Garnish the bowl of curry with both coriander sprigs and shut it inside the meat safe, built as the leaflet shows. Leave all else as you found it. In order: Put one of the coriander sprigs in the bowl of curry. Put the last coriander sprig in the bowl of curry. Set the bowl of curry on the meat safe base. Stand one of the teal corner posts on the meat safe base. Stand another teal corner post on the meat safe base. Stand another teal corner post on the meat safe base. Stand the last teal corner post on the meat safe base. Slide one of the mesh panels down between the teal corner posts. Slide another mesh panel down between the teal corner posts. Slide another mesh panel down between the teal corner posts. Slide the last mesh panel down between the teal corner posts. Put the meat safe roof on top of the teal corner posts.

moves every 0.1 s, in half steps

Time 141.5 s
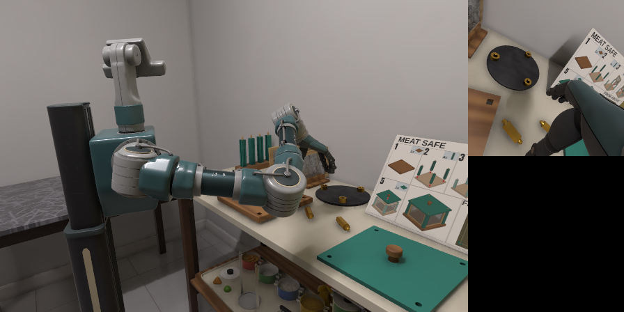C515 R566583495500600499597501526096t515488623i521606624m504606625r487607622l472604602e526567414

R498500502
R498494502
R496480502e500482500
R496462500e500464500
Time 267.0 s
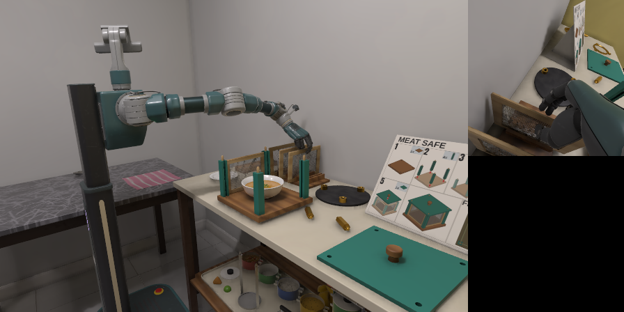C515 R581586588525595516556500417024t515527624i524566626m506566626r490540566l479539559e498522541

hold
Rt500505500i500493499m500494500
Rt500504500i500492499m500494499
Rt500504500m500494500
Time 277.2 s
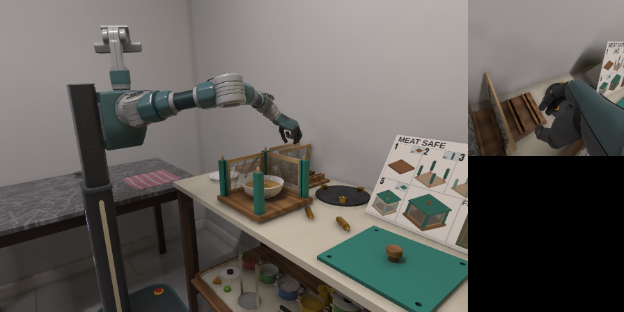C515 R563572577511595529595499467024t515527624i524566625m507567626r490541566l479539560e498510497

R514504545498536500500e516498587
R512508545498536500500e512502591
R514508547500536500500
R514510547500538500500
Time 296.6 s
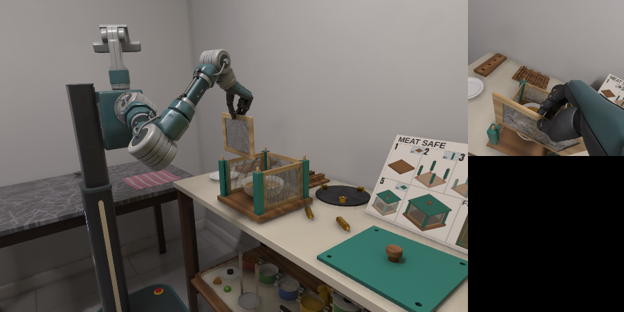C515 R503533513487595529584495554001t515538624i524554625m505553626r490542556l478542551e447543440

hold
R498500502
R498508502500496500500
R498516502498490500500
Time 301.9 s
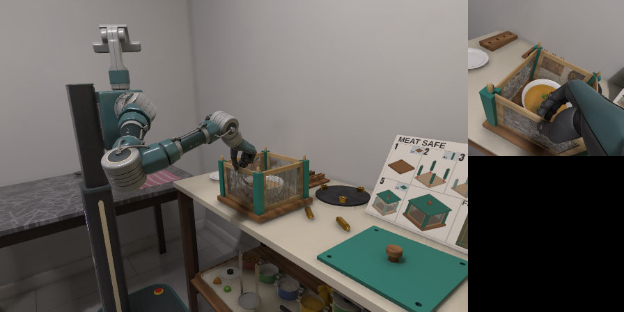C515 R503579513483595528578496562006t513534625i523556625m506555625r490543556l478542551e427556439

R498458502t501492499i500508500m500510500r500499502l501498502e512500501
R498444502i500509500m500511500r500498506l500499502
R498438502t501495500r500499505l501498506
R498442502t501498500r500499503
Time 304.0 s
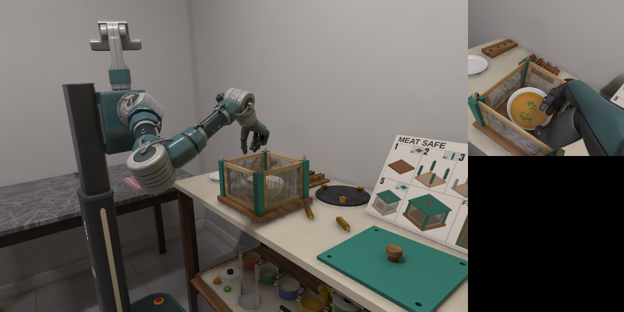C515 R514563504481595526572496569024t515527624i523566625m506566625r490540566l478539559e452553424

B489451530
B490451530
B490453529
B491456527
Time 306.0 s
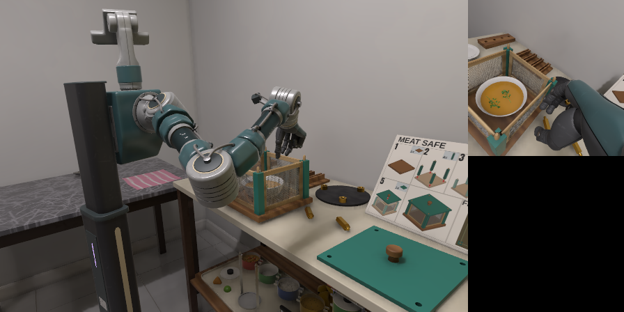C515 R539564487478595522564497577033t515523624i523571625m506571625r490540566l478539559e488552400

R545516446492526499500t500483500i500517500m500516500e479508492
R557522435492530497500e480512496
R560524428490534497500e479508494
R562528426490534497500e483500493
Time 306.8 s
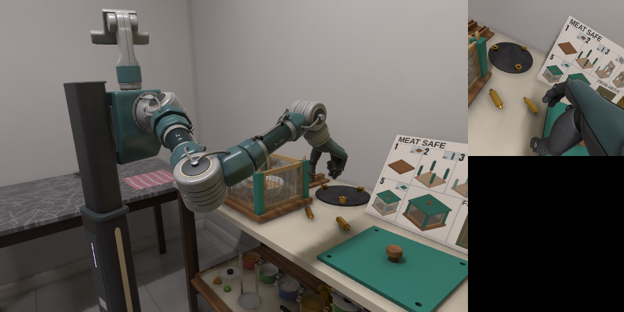C515 R565576457490598515592503540062t514508624i523586625m506585625r490540566l478539559e482553397

R560540430490534497500e502496500
R560542432488532495500e508496501
R560544432488532495500e512494503
R559546435490532497500e516494505
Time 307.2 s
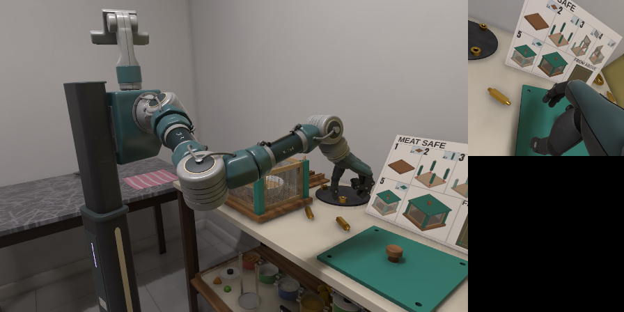C515 R578585441495599510599503517062t514508624i523586625m506585625r490540566l478539559e483553398

R559546435490532497500e521496508
R559548435490532497500e527498512
R557550437490532497500
R553548443490530497500
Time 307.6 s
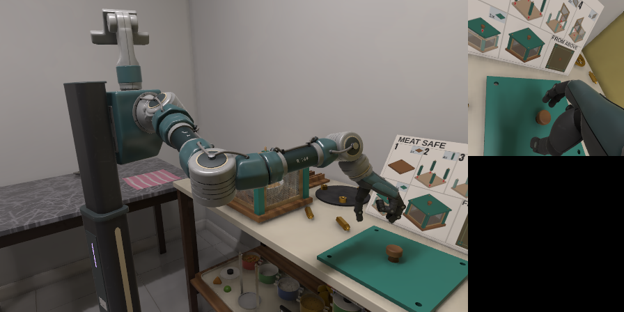C515 R591596427498600503600503493062t514508624i523586625m506585625r490540566l478539559e488551399

R546542452492524497500
R535532465494518497500
R522520476496512496500
R509508489498506498500
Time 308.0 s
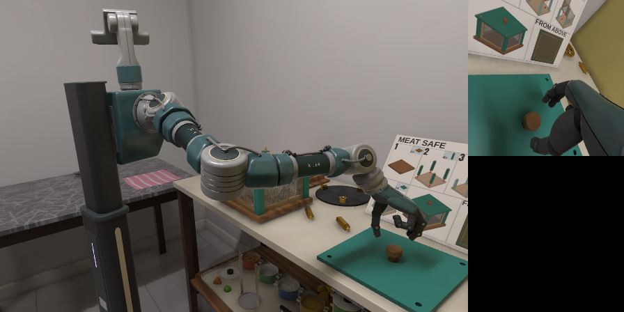C515 R598602419499600499598501482062t514508624i523586625m506585625r490540566l478539559e493549401

hold
hold
hold
hold
R498512504e505508506
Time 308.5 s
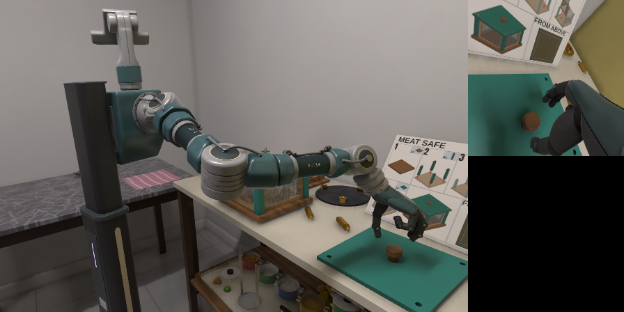C515 R598603419499600499598501481062t514508624i523586625m506585625r490540566l478539559e494549402

R500526504500502500500
R500540504
R500544504
R498540502
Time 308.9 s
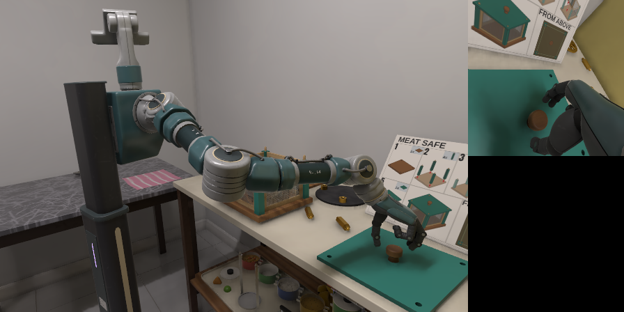C515 R598610420499600499598501480062t514508624i523586625m506585625r490540566l478539559e495551403

R498530500
R498516502
hold
hold
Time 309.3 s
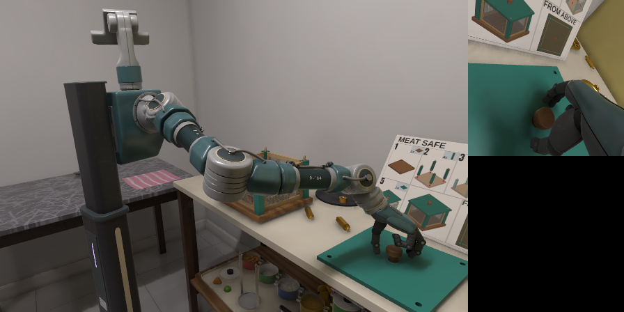C515 R598615420499600499598501480062t514508624i523586625m506585625r490540566l478539559e495551403

hold
Rt503517501i498488501m498488501
Rt503521500i499491501m497490502
Ri499490501m498490501
Ri499489500m499489500
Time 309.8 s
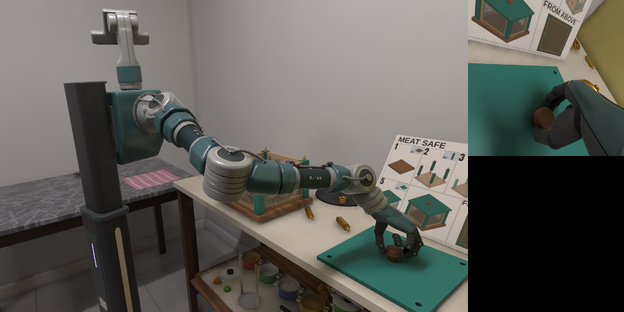C515 R598615420499600499598501480036t517524625i522576626m504575626r490540566l478539559e495551403

Rt501508499i499489500m500488499
Rt501510499i499488499m500488499
Rt501515497i499487498m501487497
Rt501520496i499487498m501488497
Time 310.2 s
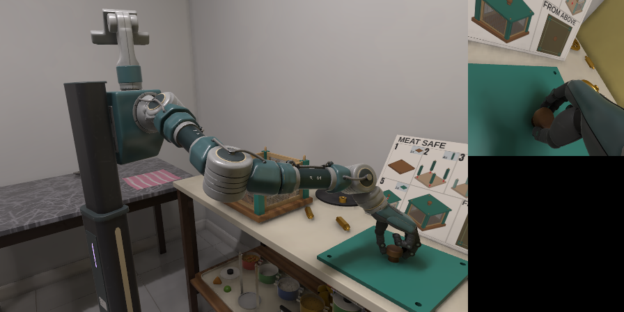C515 R598614420499600499598501481031t517523625i521569627m503568627r490540566l478539559e495551403

Rt501523495
Rt501525494
Rt500526493
hold
R498498500
R498488500
R498472500e500500500
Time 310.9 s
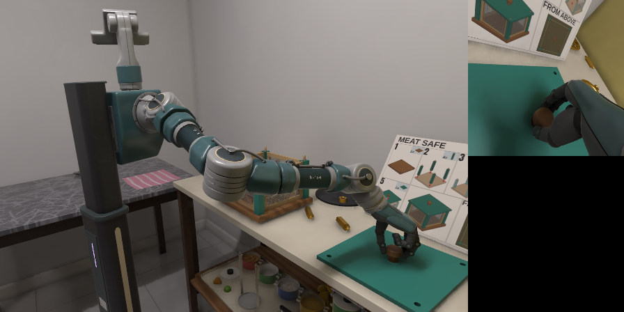C515 R598614420499600499598501480030t517524626i521570627m503569628r490540566l478539559e495551403

R498450504e498498498
R493434509e498492496
R482428524e493490493
R470428543e491494493
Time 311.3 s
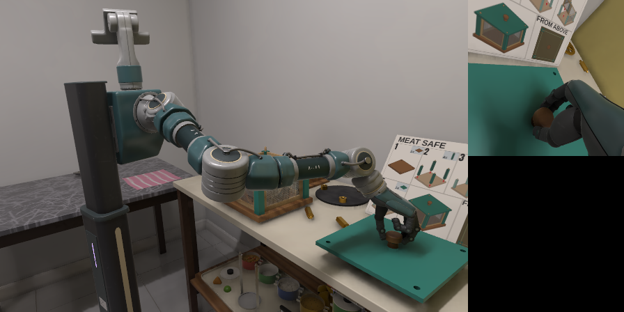C515 R597603422499600499598500480030t517525626i521570627m503569628r490540566l478539559e493550402

R459432558e491496493
R455432564e493496495
R454434568e500494498
R454434568e504496502
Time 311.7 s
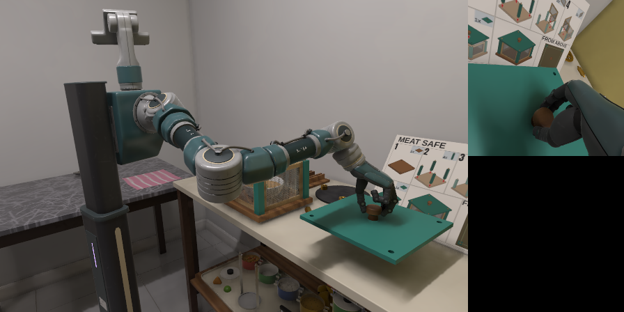C515 R589589434500600499598500480030t517525626i521570627m503569628r490540566l478539559e491549400

R454434568
R454434568
R452436570
R452436570e525486510
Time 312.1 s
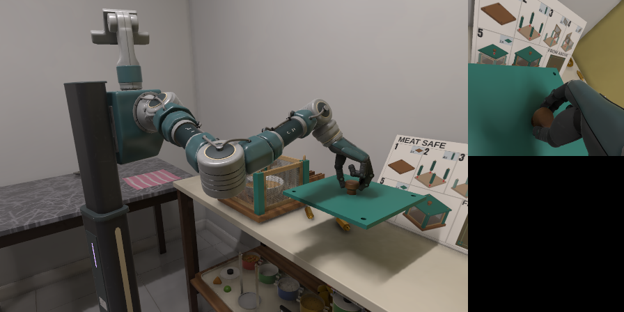C515 R579576449500600499598500480030t517525626i521570627m503569628r490540566l478539559e493547401

R452436570e529486513
R452436570e533480515
R452440570e538474519
R450444573e542470522
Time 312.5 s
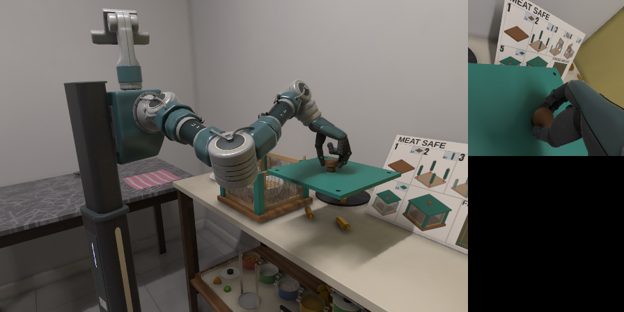C515 R569564463500600499598500480030t517525626i521570627m503569628r490540566l478539559e500543404

R449454577e544466526
R445466581
R443480583500498502500
R441490583
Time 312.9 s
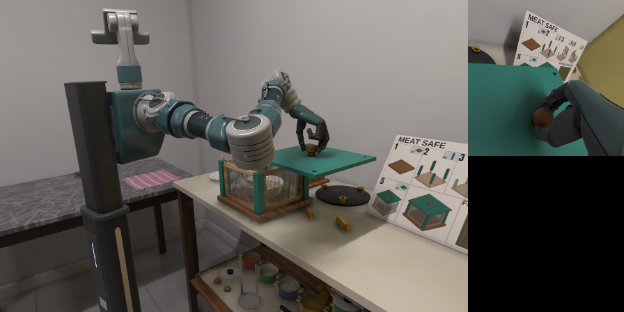C515 R559557480500600499598500481030t517525626i521570627m503569628r490540566l478539559e510534410

R439494584
R439496586
R441498585
R441498583
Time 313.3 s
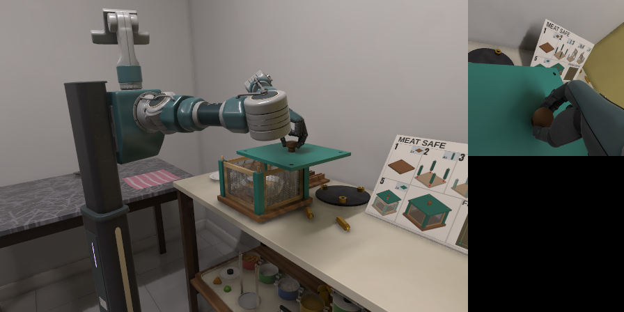C515 R547557498500600499598500481030t517525626i521570627m503569628r490540566l478539559e521521421

R441498583e543436577
R439500584e538432587
R439500584e532436596
R441502581e527446598
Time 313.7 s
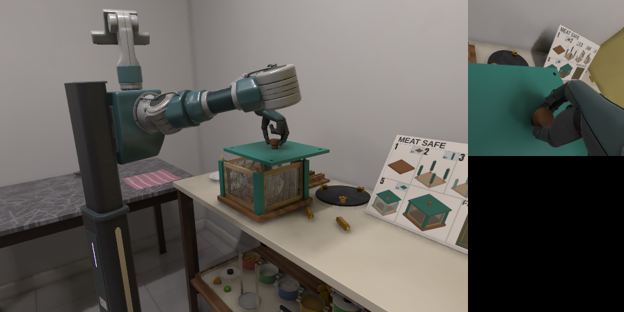C515 R535558516500600499598500481030t517525626i521570627m503569628r490540566l478539559e529507441

R448504575e520458591
R455506562e513470577
R471514537e506486550
R485516517
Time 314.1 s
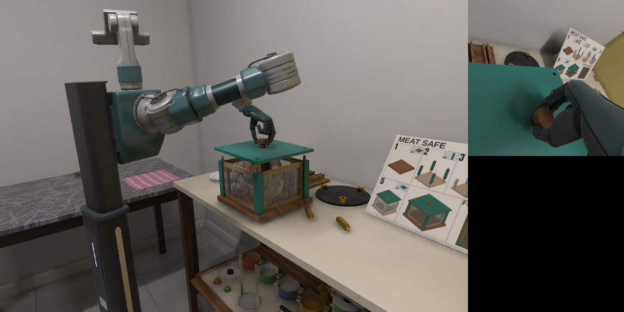C515 R526560529500600499598500481030t517525626i521570627m503569628r490540566l478539559e532500458

R494512503
R496502500
hold
hold
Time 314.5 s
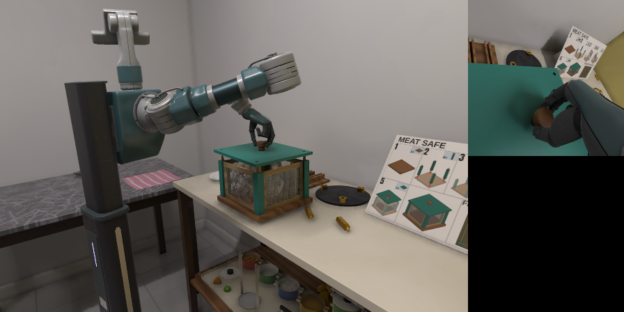C515 R526562529499600499598500481030t517525626i521570627m503569628r490540566l478539559e533500460

hold
hold
R496496498
hold
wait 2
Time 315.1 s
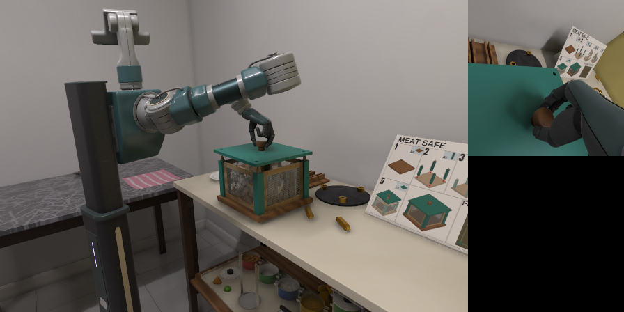C515 R526562529499600499598500481030t517525626i521570627m503569628r490540566l478539559e533500460

R498500498500498498500
R498504496497498494500
R498508496
R498510498
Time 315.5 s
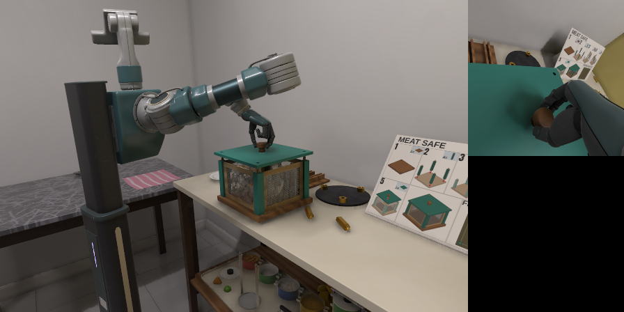C515 R526564528502600498598498482030t517525626i521570627m503569628r490540566l478539559e533501460

R496512500
R496510500
R496504500
hold
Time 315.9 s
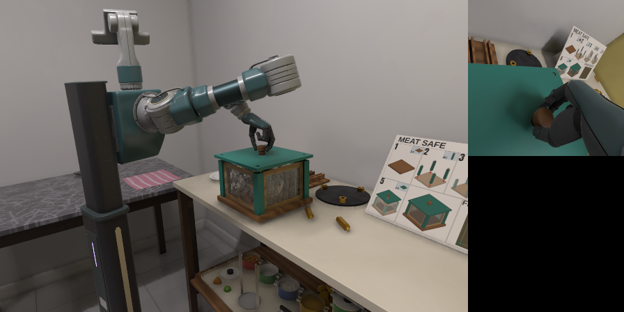C515 R526566529502600498598498482030t517525626i521570627m503569628r490540566l478539559e533502461

hold
R498502500
R498510500
R496514500
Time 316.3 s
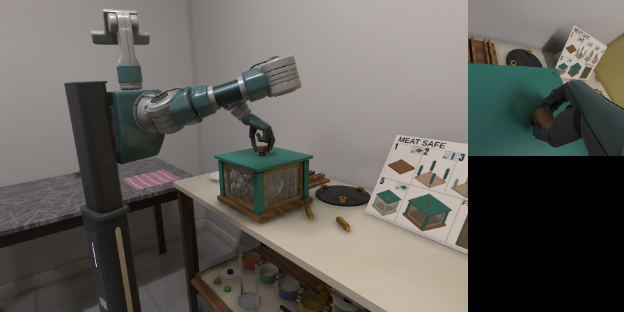C515 R526568529502600498598498482030t517525626i521570627m503569628r490540566l478539559e533502461

R496510498
R496504498
hold
R496500500500498500500
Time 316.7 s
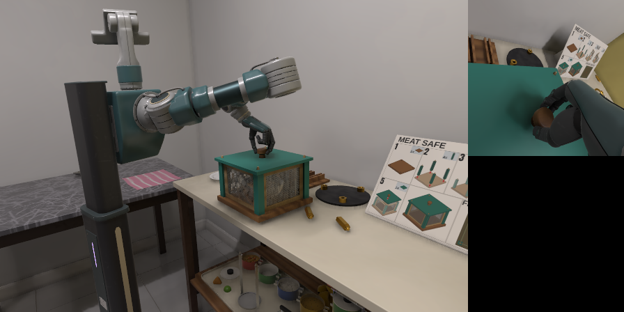C515 R526569528502600498598498482030t517525626i521570627m503569628r490540566l478539559e534503461

hold
hold
R498500500t497503499i499491498m501491497
Rt499501499i500497499m500497499
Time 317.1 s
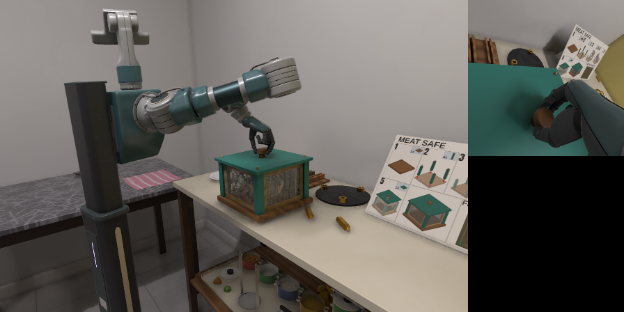C515 R526569529502600498598498483031t517523626i521569627m503568628r490540566l478539559e534503461

R498498500t501500500i500501500m500501500
R496496500t501501500i500503500m500503500
Rt500501500i500503500m500503500
R496492500t500499500i499503500m500503500
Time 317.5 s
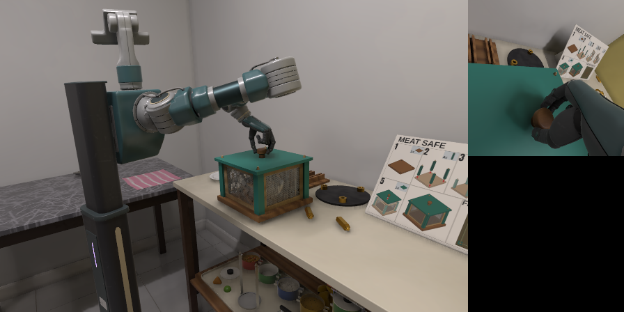C515 R526569529502600498598498483035t517522626i521572627m503571628r490540566l478539559e534503461

R496480498t499496499i500506499m500504499
R496466498t499493499i501507499m501507499
R492442501t498489499i502509499m502510498e491474489
R482424504t499489499i502510499m502512498e488460495
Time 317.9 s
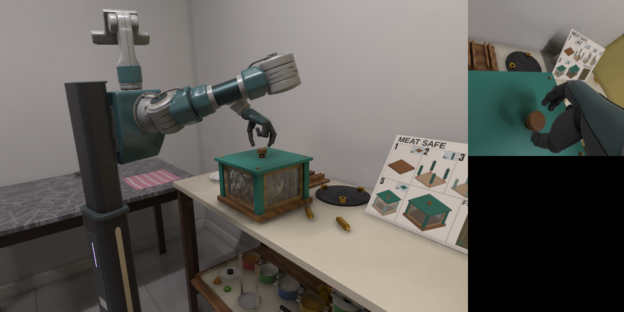C515 R525560529502600498598498483052t516514625i522581626m505580626r490540566l478539559e533500460

R455428508i502507499m502508498e481440516
R427444512i501503499m501504499e475424536
R413460516t499499500e466416549
R417472513e460420548
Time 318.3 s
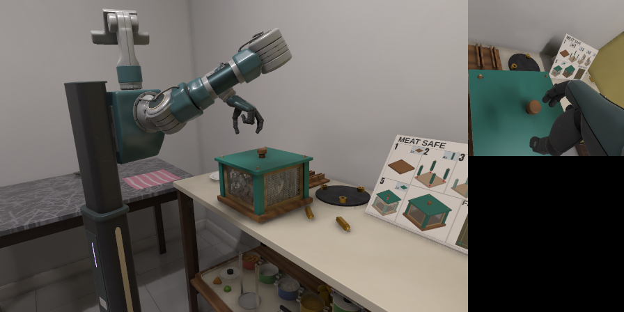C515 R511549531502600498598497483063t515508624i523585625m506586625r490540566l478539559e527485467

R436482508e467444535
R458490504
R478496502
hold
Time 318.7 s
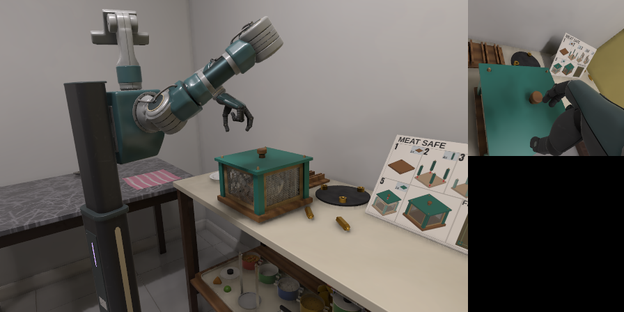C515 R504547532502600498598498483062t515508624i523585625m506586625r490540566l478539559e522477473

hold
hold
hold
hold
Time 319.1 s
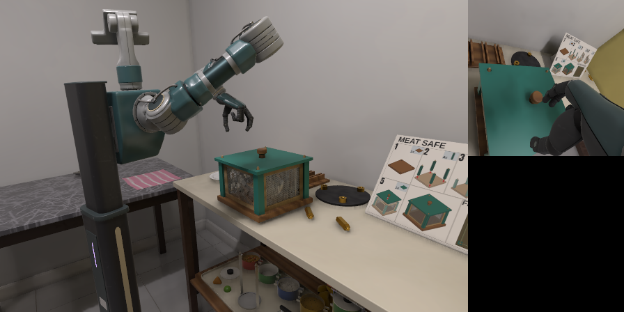C515 R504547532502600498598498483062t515508624i523585625m506586625r490540566l478539559e522477473

done
